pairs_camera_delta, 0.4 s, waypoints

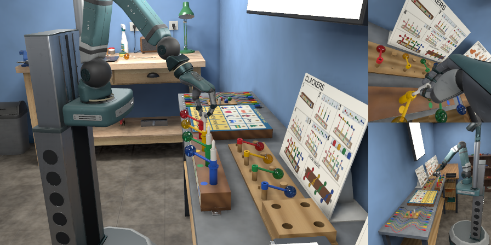R 65 -31 1194, 6 96 29, 84 11 -54, 7, tips 16 36 124, 24 58 125, 6 59 125. Base. Camera 541, -2 -95 -32

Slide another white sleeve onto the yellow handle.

position x=+1 y=+29 z=+10 rotation rx=-0.1 ry=+0.1 rz=-0.4 grip=-7 thumb thumb_x=+0 thumb_y=+11 thumb_z=-3 index index_x=-1 index_y=-5 index_z=-1 middle middle_x=+0 middle_y=-8 middle_z=-3 | base forward=+0 left=+0 turn_left=+0.0
